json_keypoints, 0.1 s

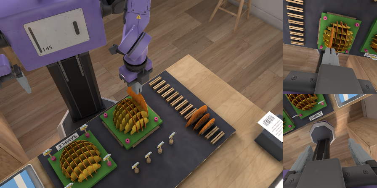R 340 -200 302, 0 0 -100, 0 -100 0, 94. L 421 163 203, 0 0 -100, 23 -97 0, 1. Base. Camera 847 -24 847, -51 24 -82, 44 90 -1
{"right": {"points": [339.5, -199.6, 421.8, 339.7, -142.5, 301.8, 339.4, -256.5, 301.7]}, "left": {"points": [420.9, 162.9, 323.3, 423.6, 152.7, 203.3, 418.6, 173.5, 203.3]}, "base": [0.0, 0.0, 0.000]}

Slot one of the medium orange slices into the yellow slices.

{"right": {"points": [339.6, -199.4, 421.7, 339.8, -142.4, 301.8, 339.6, -256.4, 301.7]}, "left": {"points": [420.9, 162.8, 299.5, 423.4, 153.4, 179.4, 418.8, 172.8, 179.5]}, "base": [-0.1, 0.0, 0.000]}
